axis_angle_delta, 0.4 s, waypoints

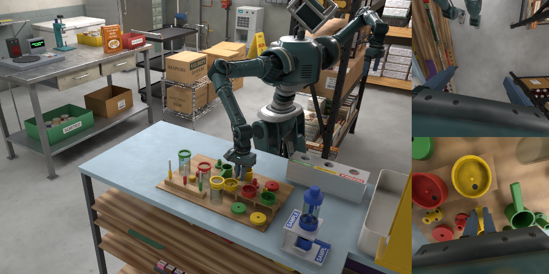R 239 -620 48, 0 0 -100, -97 -25 0, 13. L 304 246 351, 0 0 -100, -1 100 0, 110. Base. Camera 1022 -1518 861, -66 59 -47, 66 75 1

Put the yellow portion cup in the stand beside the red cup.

right position: 0.6 2.2 4.0; rotation: 0.00 0.00 -1.00 6.9; gripper: 0.9
left position: 0.0 0.0 0.1; rotation: 0.14 0.30 -0.94 0.5
base: 0.1 0.0 0.0
